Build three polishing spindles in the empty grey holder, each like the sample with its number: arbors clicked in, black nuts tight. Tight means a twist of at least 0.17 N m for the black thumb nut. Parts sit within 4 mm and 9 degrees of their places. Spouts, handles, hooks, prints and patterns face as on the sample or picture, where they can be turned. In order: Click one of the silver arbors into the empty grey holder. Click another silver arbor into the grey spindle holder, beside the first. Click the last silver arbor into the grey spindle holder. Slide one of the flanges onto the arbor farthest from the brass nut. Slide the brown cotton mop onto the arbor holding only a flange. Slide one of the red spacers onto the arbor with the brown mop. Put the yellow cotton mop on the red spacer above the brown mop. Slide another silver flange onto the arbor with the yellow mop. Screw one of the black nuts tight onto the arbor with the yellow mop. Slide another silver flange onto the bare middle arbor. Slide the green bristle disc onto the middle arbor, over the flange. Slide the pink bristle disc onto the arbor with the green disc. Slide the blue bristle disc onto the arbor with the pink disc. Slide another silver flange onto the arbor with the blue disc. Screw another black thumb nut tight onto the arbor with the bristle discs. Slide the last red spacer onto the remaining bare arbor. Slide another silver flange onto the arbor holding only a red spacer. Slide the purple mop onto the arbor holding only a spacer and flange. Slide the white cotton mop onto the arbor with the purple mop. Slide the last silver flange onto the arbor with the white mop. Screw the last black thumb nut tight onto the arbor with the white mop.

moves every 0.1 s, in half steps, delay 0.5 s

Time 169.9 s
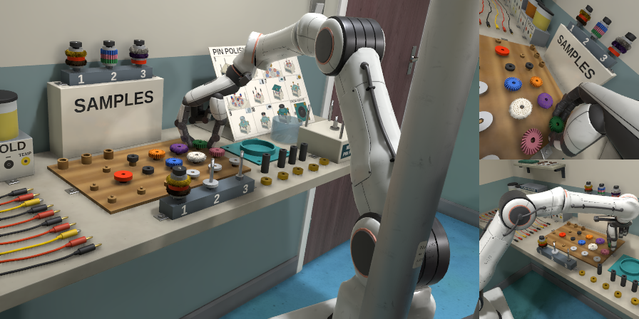C521 R484609564500600500401500516034t521539676i534594678m509594677r486557590l470556581e550526468

R517468403t501515497i499491498m499494498r499501496l500501497
R517476395t502516496r499501496l500501497
R517476395i499491497
R519476393r500502498l500501498
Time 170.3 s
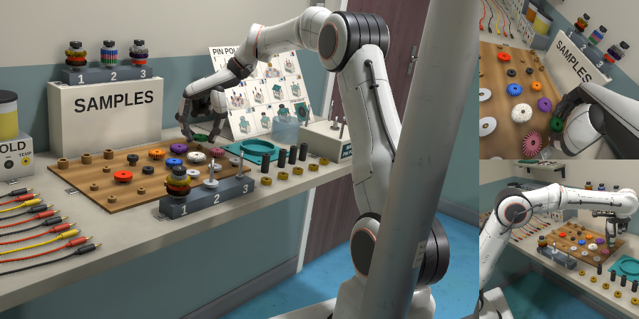C521 R484601559500600501401500517034t521539677i534594679m509593678r486557585l470557577e552521462

R519476393
R520476391
R519476393i498491498r499502499
R519474393
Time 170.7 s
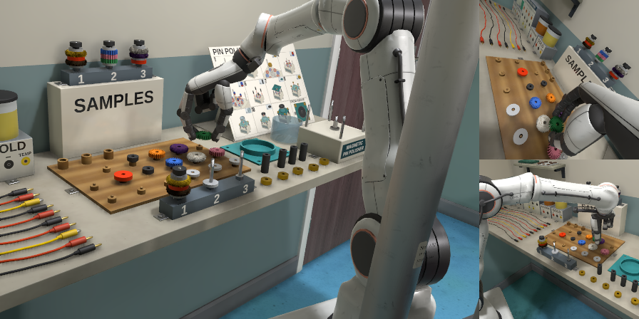C521 R488595538500600502401499517033t521539677i534594679m508593678r486558581l469559573e558510442

R517474393
R517478403
R515484415
R511498443
